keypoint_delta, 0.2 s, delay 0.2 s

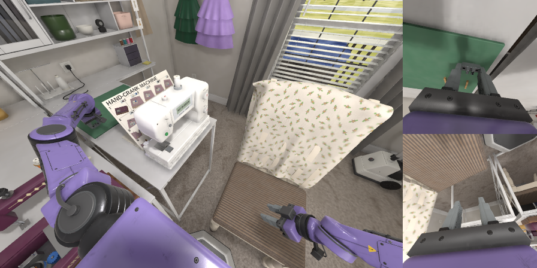R 261 593 127, -40 81 44, -74 0 -67, 40. L -646 557 595, -37 90 23, -52 0 -85, 39. Base. Camera 611, 0 74 68, 100 0 0

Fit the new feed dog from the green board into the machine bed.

R500451499499500500499499500 L500451501505499508495499491 B500500500
